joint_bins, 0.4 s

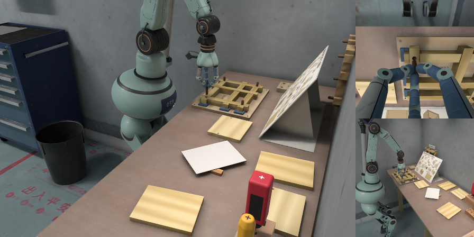R joints 9 -2 140 3 34 -71, 272 -42 105, 0 1 -100, 50 87 0, 5, tips 0 -10 146, 10 6 146, -10 5 146. Torso joints 260. Base. Camera 774 -1178 620, -44 76 -48, 87 49 -2

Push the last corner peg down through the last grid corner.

130 133 125 132 131 122 0 128 128 128 128 128 128 128 128 128 128 128 128 128
